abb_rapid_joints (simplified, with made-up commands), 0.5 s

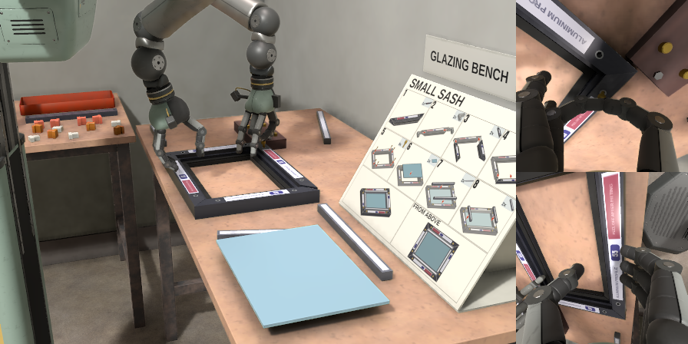R joints 89 -13 -119 119 -73 -29 30, 311 62 79, 29 6 -96, -94 -19 -30, 50, tips 0 -34 145, 23 33 147, 0 33 146, -23 33 147. L joints 78 43 -102 94 -70 -11 9, 511 247 48, 1 0 -100, 66 75 1, 0, tips 0 9 125, 23 -75 146, 0 -3 127, -23 -75 146. Torso joints 807. Base. Camera 365 -1301 548, 8 93 -35, 100 -9 -1
T_ROB_R: MoveAbsJ [89.3,-12.5,-119.0,118.5,-72.9,-29.5,29.5], v10, fine, tool0;
T_ROB_R: g_MoveTo 49.8;
T_ROB_R: Set_thumb [0.0,-34.5,144.7];
T_ROB_R: Set_index [23.0,33.2,146.8];
T_ROB_R: Set_middle [0.0,33.0,146.4];
T_ROB_R: Set_ring [-23.0,32.8,147.1];
T_ROB_L: MoveAbsJ [78.2,42.7,-102.4,94.2,-69.9,-11.0,9.1], v10, fine, tool0;
T_ROB_L: g_MoveTo 0.0;
T_ROB_L: Set_thumb [0.0,8.8,125.2];
T_ROB_L: Set_index [23.0,-75.2,146.1];
T_ROB_L: Set_middle [0.0,-3.2,126.7];
T_ROB_L: Set_ring [-23.0,-75.1,146.1];
Set_torso [806.7];
Set_base [0.0,0.0,0.0];

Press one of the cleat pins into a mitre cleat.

T_ROB_R: MoveAbsJ [89.3,-12.1,-118.9,118.0,-72.5,-29.0,28.4], v10, fine, tool0;
T_ROB_R: g_MoveTo 49.5;
T_ROB_R: Set_thumb [0.0,-34.4,144.8];
T_ROB_R: Set_index [23.0,32.8,146.7];
T_ROB_R: Set_middle [0.0,33.4,146.5];
T_ROB_R: Set_ring [-23.0,33.2,147.1];
T_ROB_L: MoveAbsJ [75.1,40.8,-103.5,88.2,-66.4,-11.0,5.0], v50, fine, tool0;
T_ROB_L: Set_thumb [0.0,-1.2,120.2];
T_ROB_L: Set_index [23.0,-79.5,144.2];
T_ROB_L: Set_middle [0.0,14.9,115.4];
T_ROB_L: Set_ring [-23.0,-80.9,143.5];
Set_torso [805.4];
Set_base [-0.2,0.0,0.0];
